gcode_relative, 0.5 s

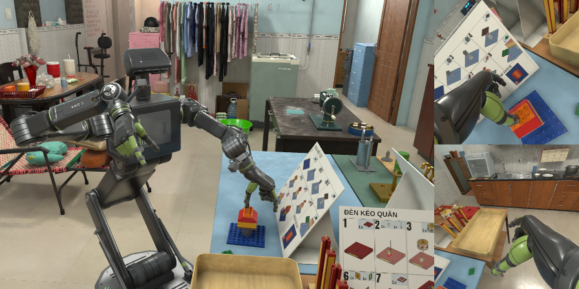R 527 -296 352, 50 41 -76, 64 -77 0, 71, tips 15 -12 123, 15 105 123, 7 43 74, -10 40 66, -21 39 60. L 650 56 120, 0 0 -100, -83 -57 0, 54, tips 15 0 124, 15 -94 125, 6 -43 74, -10 -40 66, -22 -39 59. Base. Camera 1384 -833 739, -69 64 -33, 67 74 3

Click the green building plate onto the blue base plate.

T1 G91 G1 X-19.2 Y51.3 Z-52.8 A-2.8 B3.3 C4.5 S45.1
T1 M100 (thumb) 0.1 16.2 -1.0
T1 M100 (index) -1.0 -22.8 -11.2
T2 G91 G1 X-3.5 Y57.4 Z40.2 A-5.9 B-4.0 C3.0 S54.2
